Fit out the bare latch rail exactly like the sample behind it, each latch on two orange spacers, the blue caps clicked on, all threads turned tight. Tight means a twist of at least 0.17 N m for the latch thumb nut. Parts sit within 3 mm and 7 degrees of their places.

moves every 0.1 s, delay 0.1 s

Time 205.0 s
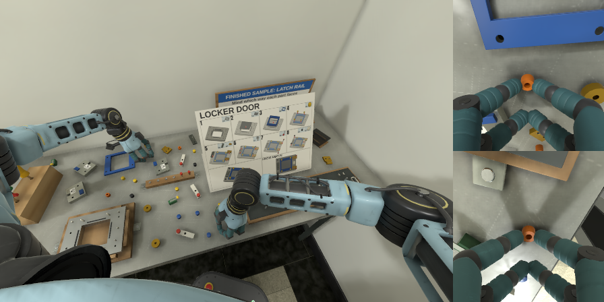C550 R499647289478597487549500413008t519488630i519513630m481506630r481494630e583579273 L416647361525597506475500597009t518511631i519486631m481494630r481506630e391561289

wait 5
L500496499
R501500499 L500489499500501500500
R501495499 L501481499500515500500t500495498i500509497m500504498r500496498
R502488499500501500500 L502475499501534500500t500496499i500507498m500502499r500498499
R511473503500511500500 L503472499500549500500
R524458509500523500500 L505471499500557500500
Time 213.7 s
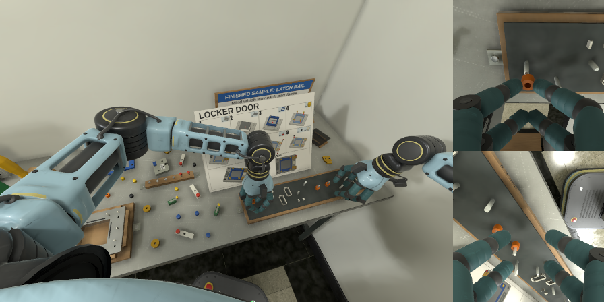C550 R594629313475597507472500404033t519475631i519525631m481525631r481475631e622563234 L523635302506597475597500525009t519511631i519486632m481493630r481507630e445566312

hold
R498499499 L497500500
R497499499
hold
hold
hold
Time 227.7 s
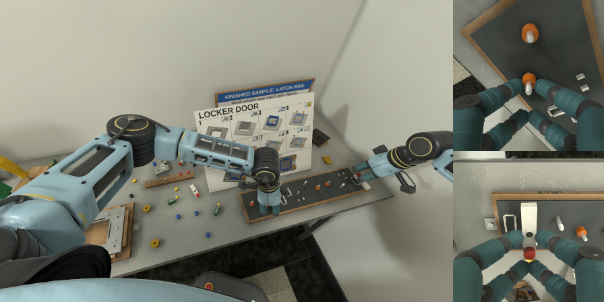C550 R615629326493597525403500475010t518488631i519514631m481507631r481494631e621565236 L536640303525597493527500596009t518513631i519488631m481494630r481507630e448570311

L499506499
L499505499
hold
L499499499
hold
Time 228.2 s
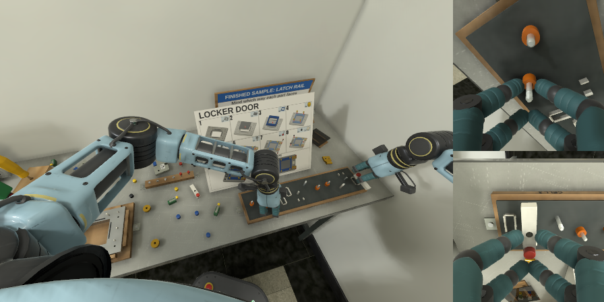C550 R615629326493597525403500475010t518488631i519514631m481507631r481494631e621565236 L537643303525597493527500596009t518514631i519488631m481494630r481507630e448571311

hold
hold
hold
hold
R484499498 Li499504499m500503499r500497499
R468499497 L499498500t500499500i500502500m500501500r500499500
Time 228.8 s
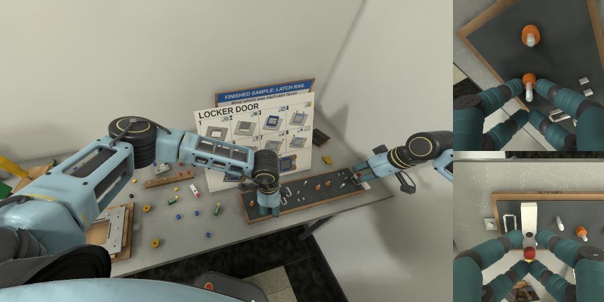C550 R615629326493597525403500475010t518488631i519514631m481507631r481494631e621565236 L536642303525597493527500596009t518514631i519488631m481494630r481507630e448571311

R446499495 L498496500t500501500i500499500m500499500r500501500
R431499493 L498492499t500503500i500498500m500497500r500503500
R421499492 L498486499t500505500i500496500m500495500r500505500
R418500492 L496479500500501500500t500513500i500488500m500484500r500516500
R418504492i500493497m500496498r500504498 L482471506500507500500t500508500m500485500r500515500
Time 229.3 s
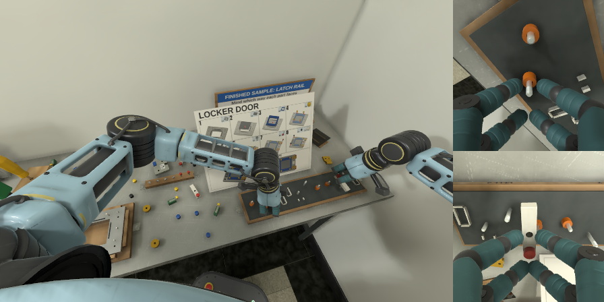C550 R593629325494597525403501475010t518488631i519514631m481507631r481494631e620567238 L536640303525597493527500596015t518517631i519486631m481491631r481509631e448570311

R422510493t500504499i500492497m500495498r500505498e483513528 L463468511500514500500t500505500m500488500
R437517494t500503499i500494498m500497499r500503499 L443474512500520500500r500506500
R456522495 L428486508500523500500
R475518496 L420494501500525500500
L418498496499525500500
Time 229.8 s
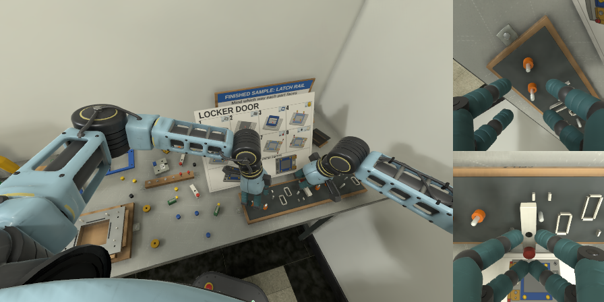C550 R565634322494597525403500475010t518487631i519514631m481507631r481494631e614572247 L521630306523597489545499589034t518525631i519475632m481475631r481524631e432564312

L417500492499525501500
L417501492499525501500
L417501495500526501500e440486463
L418500500500526501500
L421500511500525501500
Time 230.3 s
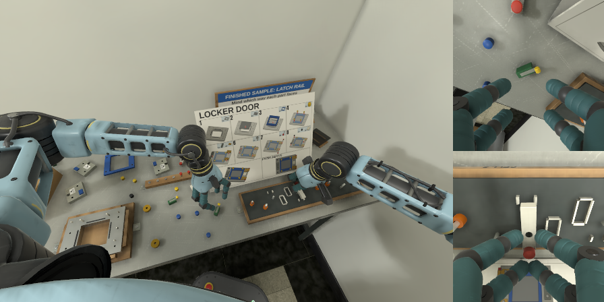C550 R562637322493597525403500475010t518487631i519514631m481507631r481494631e613574248 L486629305518597482574499568034t518525631i519475631m481475631r481525631e403560301

L425500524499525501500
L436500542499525501500
L448500557500525501500
L465500569500525501500
L478501576500525501500
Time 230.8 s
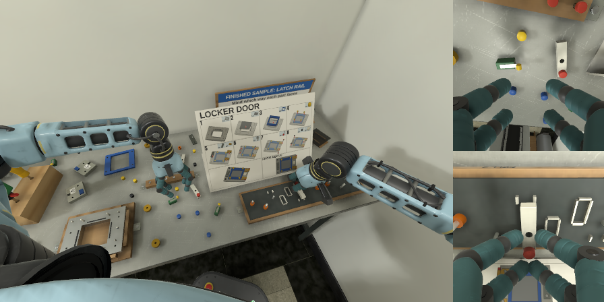C550 R562637322494597525403500475010t518487631i519514631m481507631r481494631e613574249 L458629318511596476593499537034t518525631i519475631m481475631r481525631e391556289

L491507578501525501500e545504541
L499513576501525501500
L502521560502521501500
L503524541502517500500
L502520521502510500500
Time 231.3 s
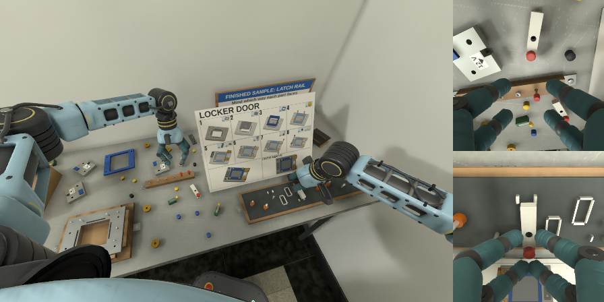C550 R562637322494597525403500475010t518487631i519514631m481507631r481494631e613574248 L452633348501596473600500503034t518525631i519475631m481475631r481525631e408558303

hold
hold
hold
hold
hold
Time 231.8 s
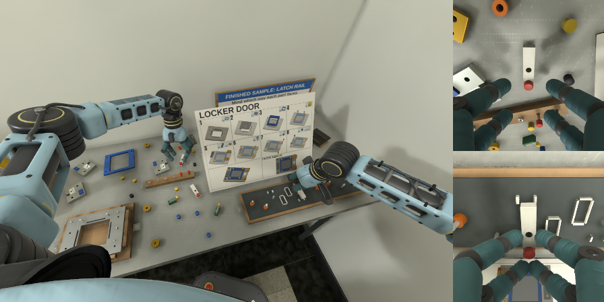C550 R562637322494597525403500475010t518487631i519514631m481507631r481494631e613574248 L453638354499597474600500494034t518525631i519475631m481475631r481525631e414561307

hold
R501500499 L501500498
R502500499
L501499498
hold
hold
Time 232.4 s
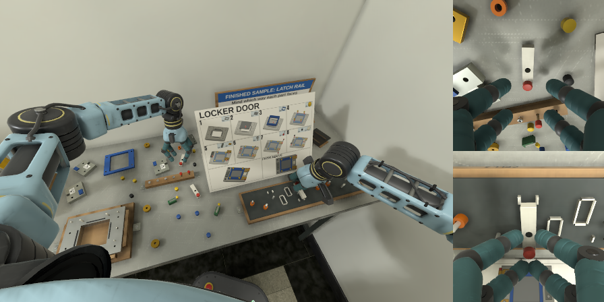C550 R563637322493597525403500475010t518487631i519514631m481507631r481494631e613574248 L453638354499597474600500494034t518525631i519475631m481475631r481525631e414561306

hold
R500499498500501500500
hold
R501500498500502500500
R501502499
R501505499
R500506499
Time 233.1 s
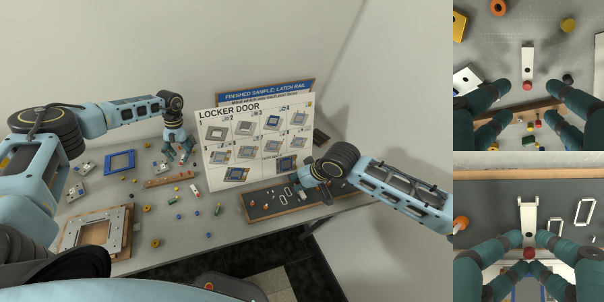C550 R563637322494597525403500476010t518487631i519514631m481507631r481494631e613574248 L453638354499597474600500495034t518525631i519475631m481475631r481525631e414561306

R500507499
R500506499
R500506499
R500506499
R500507499
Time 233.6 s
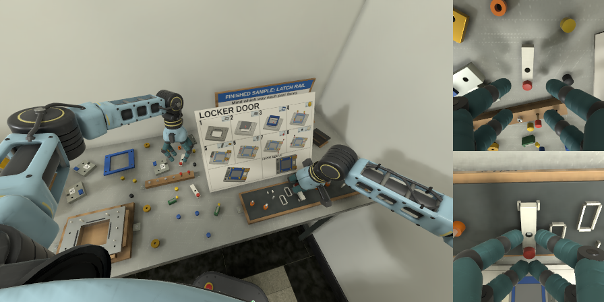C550 R563640322494597525403500476010t518487631i519514631m481507631r481494631e613575248 L453638354499597474600500495034t518525631i519475631m481475631r481525631e414561306

R500506499
hold
hold
hold
Rt500502499i500497499m500498499r500502499 L500508499t500495500i500506500m500505500r500495500
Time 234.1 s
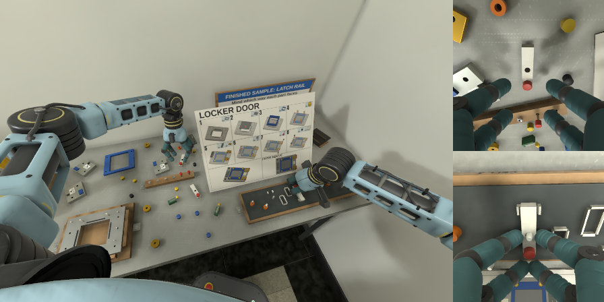C550 R563642322494597525403500477010t518487631i519514631m481507631r481494631e612576248 L453638354499597474600500495034t518525631i519475631m481475631r481525631e414561306

R500499498t500501500i500499500m500499500r500501500 L499515500500501500500
Rt500498500i500502500m500502500r500498500 L499520500t500495500i500506500m500505500r500495500
R500498499t500496500i500504500m500504500r500496500 L499519499t500495500i500506500m500505500r500495500
R500496499t500493500i500507500m500510500r500490500 L499516498t500495500i500506500m500505500r500495500
R500493499t500496500i500505500 L500511499t500495500i500506500m500505500r500495500
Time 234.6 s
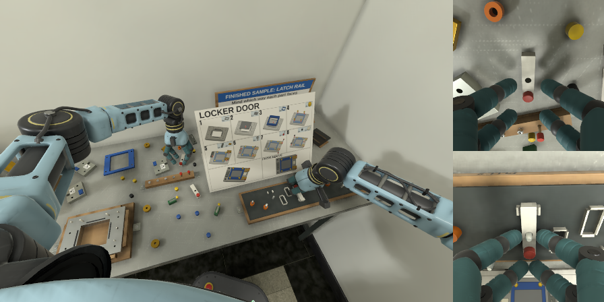C550 R563642321494597525403500476013t518486631i519515631m481508631r481492631e612576248 L453643354499597474600500494023t518520631i519481631m481480631r481520631e416564307

R500488499i500501500r500493500 Lt500495500i500506500m500505500r500495500
R502481498500499500500i500498500 L500502499t500495500i500506500m500505500r500495500
R514472490500494500500t500501500r500498500 Lt500499500i500501500m500505500r500495500
R528466481499488500500m500501500 Li500501499m500505500r500495500
R544473470498483499500 Lt500500499m500505500r500495500
